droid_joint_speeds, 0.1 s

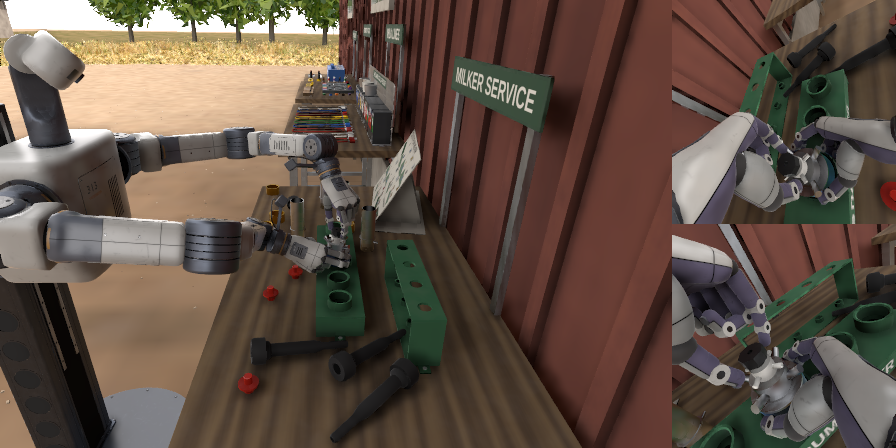R joints 85 -1 -113 87 -164 81 4, 636 127 84, 68 57 -46, 64 -76 0, 65, tips 16 7 124, 24 87 125, 6 88 125, -10 43 56, -22 42 51. L joints 86 39 -79 82 95 -63 -16, 639 130 155, 0 2 -100, -55 84 2, 23, tips 15 -20 124, 15 -74 126, 6 -44 69, -10 -41 60, -22 -40 55. Torso joints 585. Base. Camera 600 -856 641, 3 90 -43, 100 -3 1

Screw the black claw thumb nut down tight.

[0.00, 0.00, 0.00, 0.00, 0.00, 0.00, 0.00, 0.47, 0.000, 0.000, 0.000, 0.000, 0.000, 0.000, 0.000, 0.000, 0.000, 0.000, 0.000, 0.000, 0.000, 0.000, 0.000, 0.17, 0.02, -0.30, 0.56, -1.29, -0.13, 2.56, 0.77, 0.000, 0.000, 0.000, 0.000, 0.014, 0.001, 0.000, 0.000, 0.000, 0.006, -0.006, 0.011, 0.000, 0.000, 0.000, 0.000, 0.000, 0.000, 0.00]
